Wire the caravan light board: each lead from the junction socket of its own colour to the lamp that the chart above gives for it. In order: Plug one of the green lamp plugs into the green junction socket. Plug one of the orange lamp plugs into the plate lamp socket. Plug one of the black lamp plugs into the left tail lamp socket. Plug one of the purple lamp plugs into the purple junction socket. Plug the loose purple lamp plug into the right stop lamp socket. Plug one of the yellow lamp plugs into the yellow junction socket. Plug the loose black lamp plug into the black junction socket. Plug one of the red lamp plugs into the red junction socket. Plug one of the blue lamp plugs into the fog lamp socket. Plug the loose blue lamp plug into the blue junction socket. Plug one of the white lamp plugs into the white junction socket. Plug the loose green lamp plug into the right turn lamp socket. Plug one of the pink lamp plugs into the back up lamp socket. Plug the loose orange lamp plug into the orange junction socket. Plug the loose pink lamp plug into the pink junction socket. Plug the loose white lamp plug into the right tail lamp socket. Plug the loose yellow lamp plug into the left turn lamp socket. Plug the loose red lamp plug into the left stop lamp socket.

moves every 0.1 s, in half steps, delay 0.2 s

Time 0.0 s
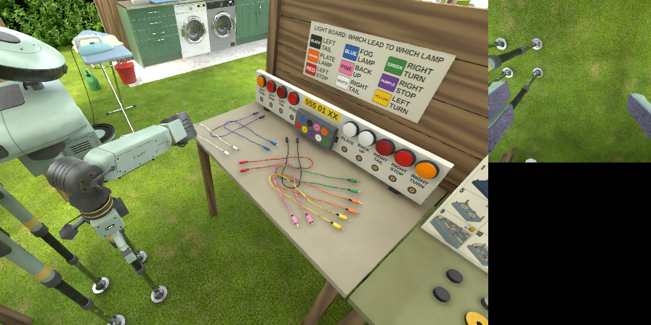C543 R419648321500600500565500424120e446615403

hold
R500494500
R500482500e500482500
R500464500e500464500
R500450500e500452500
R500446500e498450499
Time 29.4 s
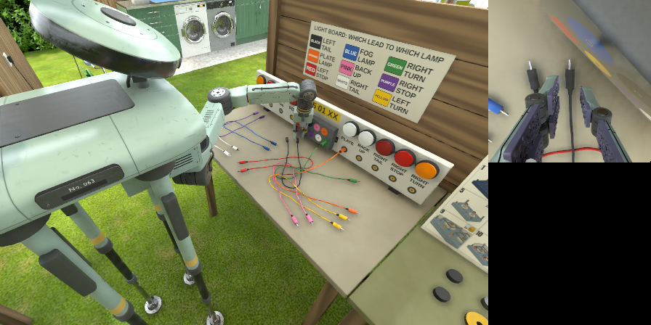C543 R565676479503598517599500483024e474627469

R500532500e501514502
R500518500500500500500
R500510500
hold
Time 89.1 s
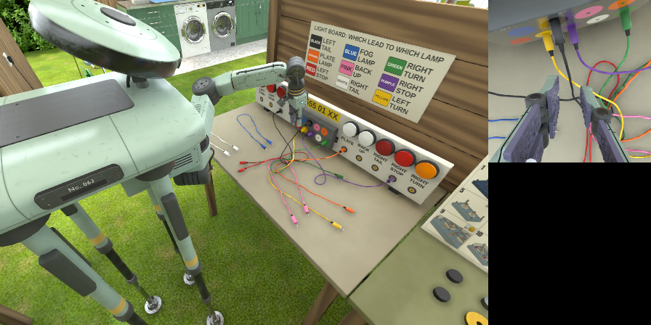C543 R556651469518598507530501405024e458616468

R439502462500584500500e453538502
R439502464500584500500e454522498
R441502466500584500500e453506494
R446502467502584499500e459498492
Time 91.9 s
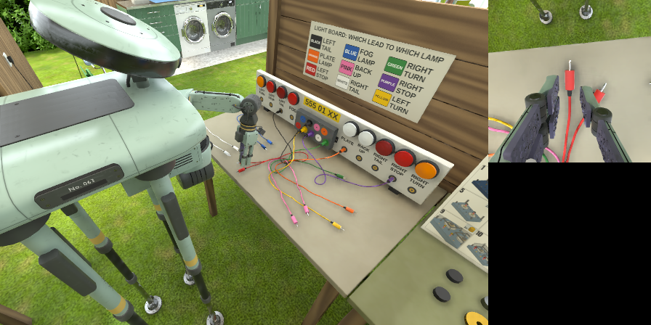C543 R498676432488598483449509586024e417623460

R501532498
R502518499
R500508500
R500504500500500500476
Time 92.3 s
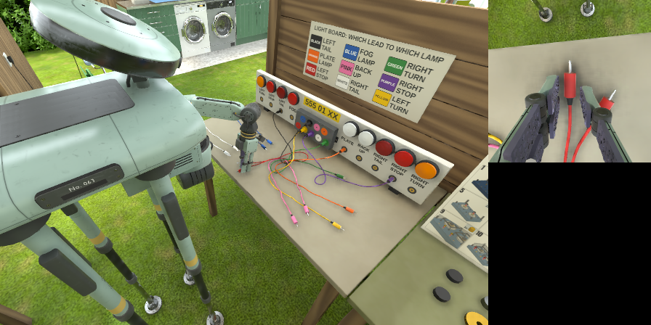C543 R498685431488598482449509586024e417628461

hold
hold
hold
hold
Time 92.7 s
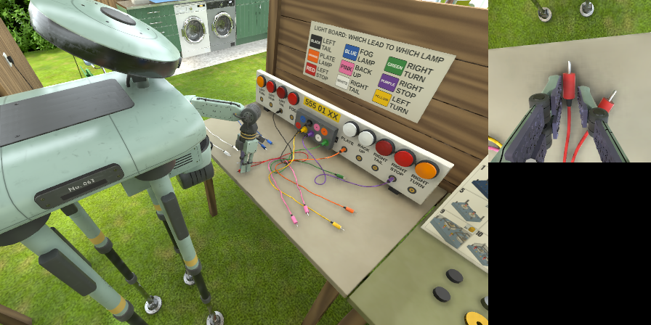C543 R498686431488598483449509586015e417628461

hold
hold
hold
R501490502
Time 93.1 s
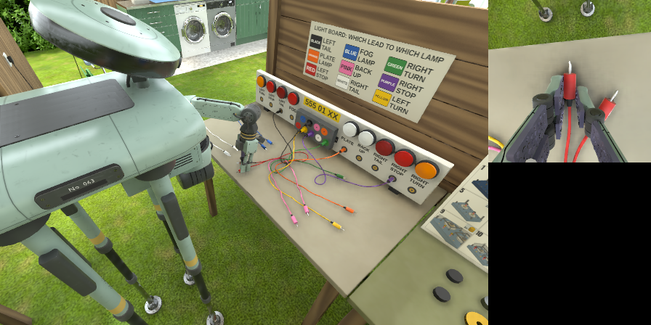C543 R498686431488598483449509586013e417628461

R503474503500496500500
R508448508502484499500e498464494
R514430515502468501500e500450492
R526428528501446502500e499446490
R535438540501430502500e503448489
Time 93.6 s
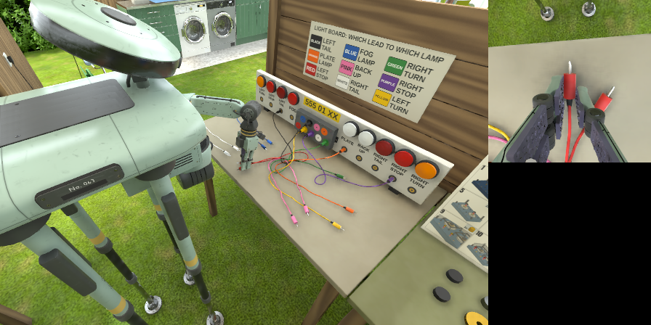C543 R499680432489598483445509583013e417625460

R544454549501418502500e505448488
R548472550501414502500e510456491
R548484551502412501500e510460491
R546490550502414501500e510482499
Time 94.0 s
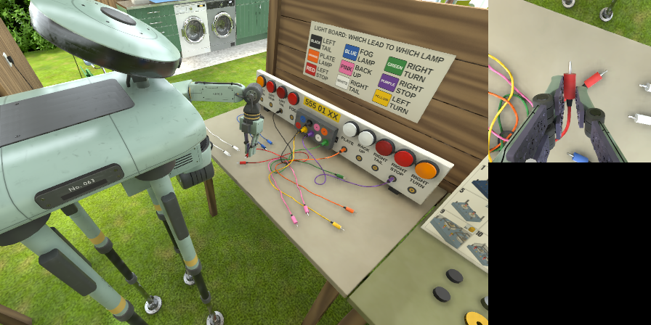C543 R506667439497598480413507550013e418614458

R546494548502412501500e514496505
R545498544501412502500e514498507
R545500544501412502500e515502509
R545500544500410500500e519498508
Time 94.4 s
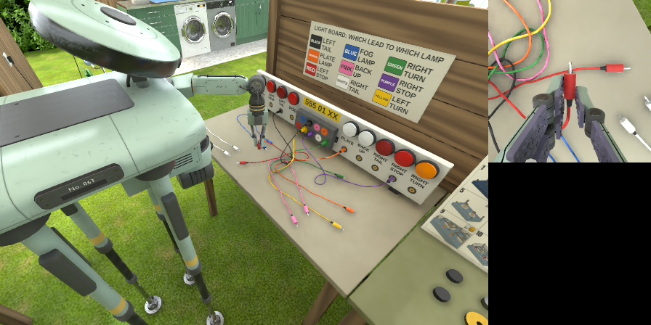C543 R516665450507598482401505489013e421609458

R544500542500412500500e524508512
R545500544501410502500
R545500544499412502500e532500512
R545500546498410501500e536496511
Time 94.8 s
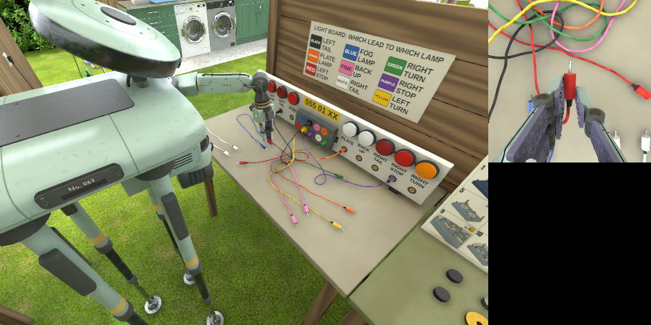C543 R525665459516598489427504431013e425609460

R547502546498412501500e541510516
R549502547500414500500e552504516
R554506550498414501500
R559506553499414498500e564504514
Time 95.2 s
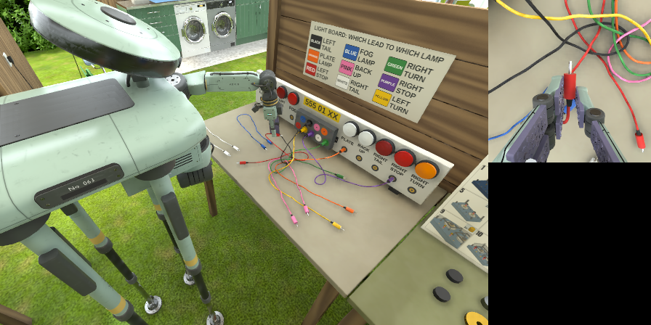C543 R533665467518598497475502403013e433609463

R562512554499422498500e568514515
R559520553499434498500e569510511
R550522543500458500500
R542524535502478499500
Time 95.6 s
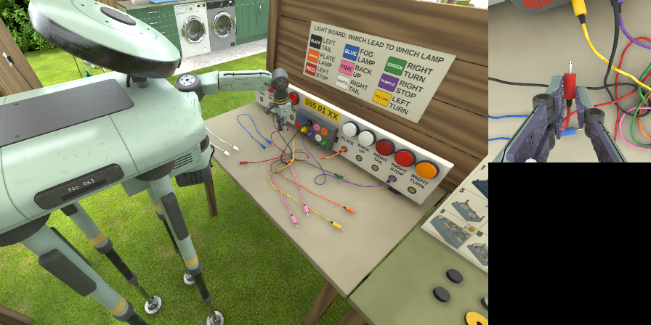C543 R547666479516598508541500409013e447611466

R529520524502492499500
R516514514
hold
R502502501
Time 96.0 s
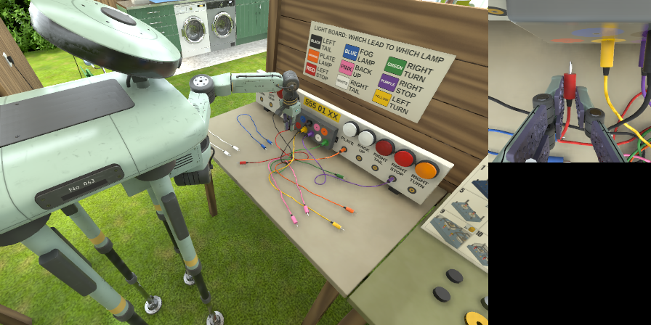C543 R555671487514598511559501419013e457613467

R500500500
hold
R500500500
R503500505499498498500
R508500508499496498500
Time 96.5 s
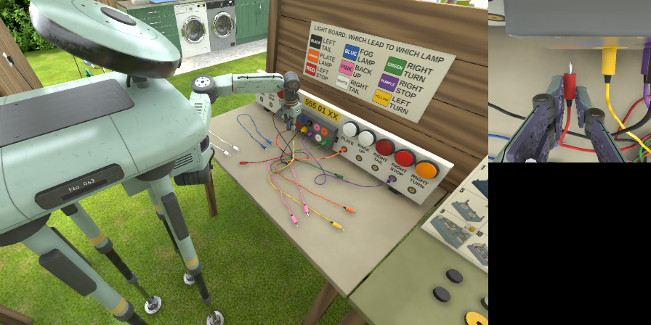C543 R556672488514598511559501419013e458614467

R511500510499496498500
R511500510
R513500511
R515500511
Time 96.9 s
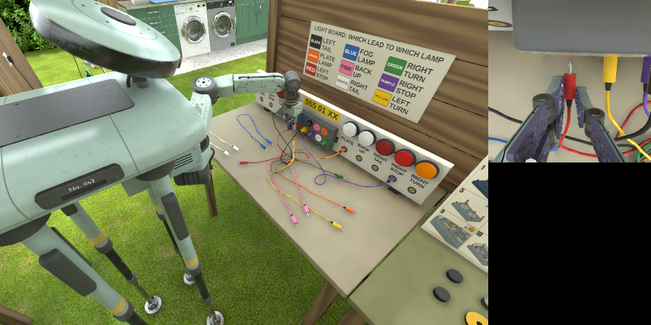C543 R558672489515598511561500421013e459614468

R517500510e516496498
R518500512
R520500513
R520500513
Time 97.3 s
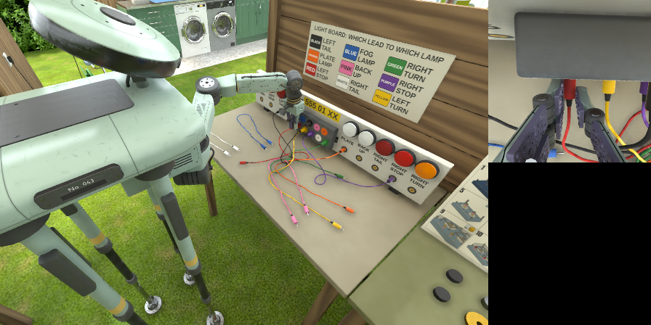C543 R560672491515598511561500421013e462615468

R520500513
R517500510
hold
hold
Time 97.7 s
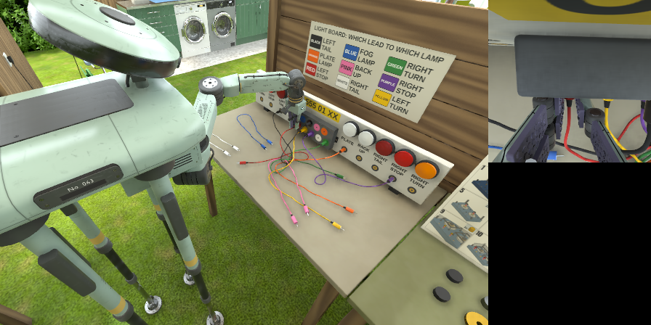C543 R562672492513599510561500421013e466615467

R505500503501500498500
R498500499499500498500
R495500497
R497500497500500500511
hold
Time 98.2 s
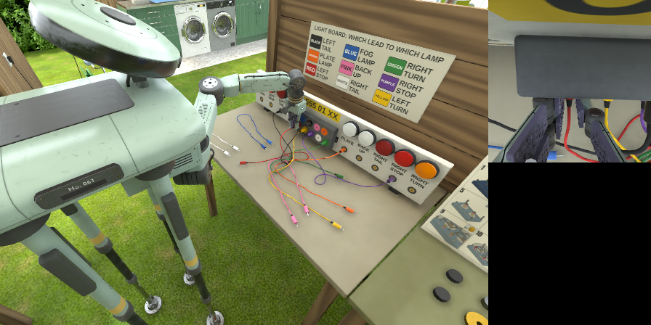C543 R562672492513599510561500421013e465615467

hold
R498500501
hold
hold
